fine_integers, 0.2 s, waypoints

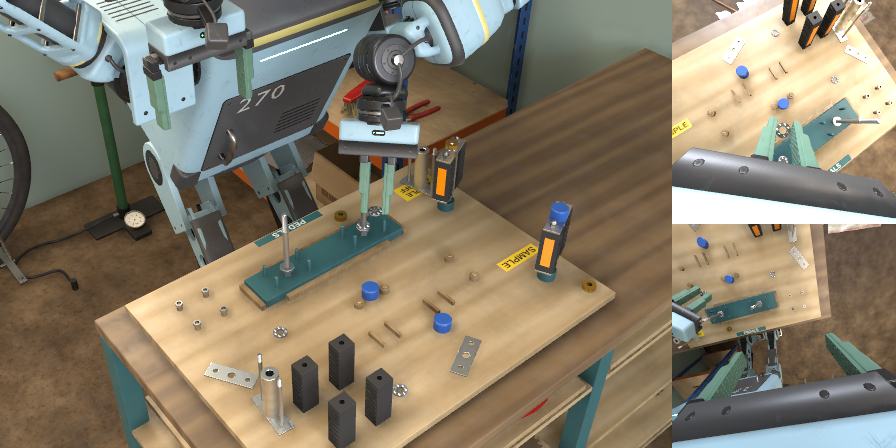R 334 -275 1179, 0 0 -100, 0 -100 0, 110. L 444 -77 986, 34 -33 -88, -71 -71 -1, 20. Base. Camera 1187 -723 1762, -61 47 -64, 61 79 0
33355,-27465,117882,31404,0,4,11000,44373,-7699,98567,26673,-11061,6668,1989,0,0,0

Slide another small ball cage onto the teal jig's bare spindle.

33353,-27459,117877,31411,-1,5,11000,41613,-12918,100662,24547,-14084,6200,1407,4,-13,0
